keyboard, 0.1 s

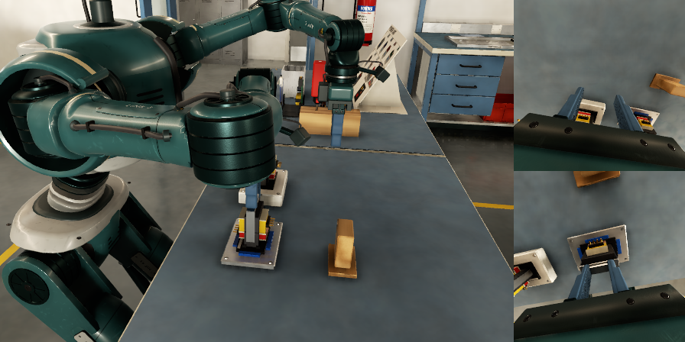R -3 398 725, -1 100 0, -15 0 -99, 31. L 175 341 898, 0 100 0, -15 0 -99, 55. Base. Camera 505, 0 43 90, 100 -1 0

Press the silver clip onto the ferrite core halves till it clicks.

R> d1 f1 x31
